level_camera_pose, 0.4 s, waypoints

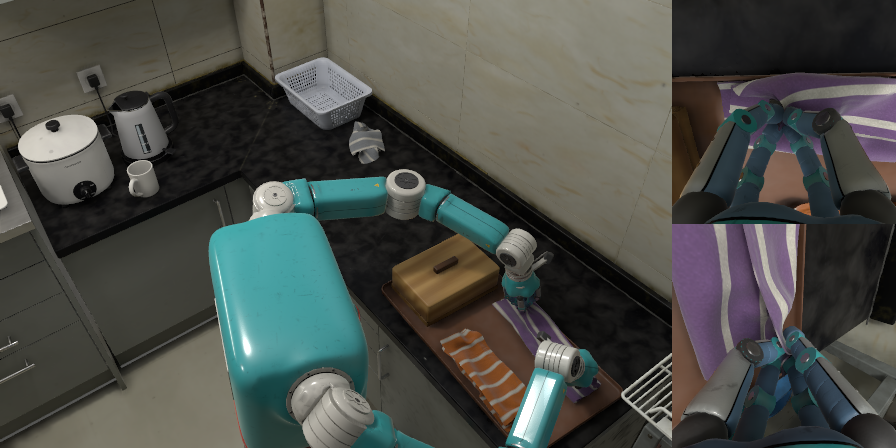R 475 1209 754, 53 77 36, 84 -42 -35, 0, tips 0 -2 123, 8 0 128, 0 6 128, -7 0 128. L 381 1215 959, 22 97 5, 94 -20 -26, 1, tips 0 6 123, 9 0 124, 0 -8 124, -7 0 124. Base. Camera 1259, -5 69 72, 100 7 0
R619802439553577536584458465000t500500500i500500500m500500500r500500500 L595804490522597505594480474001t500500500i500500500m500500500r500500500 B500500500

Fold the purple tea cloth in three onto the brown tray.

R613804435558572537581454463000t500533467i444500438m500445437r555500436 L592805488514599502595487473000t500467469i456500449m500544448r541500450
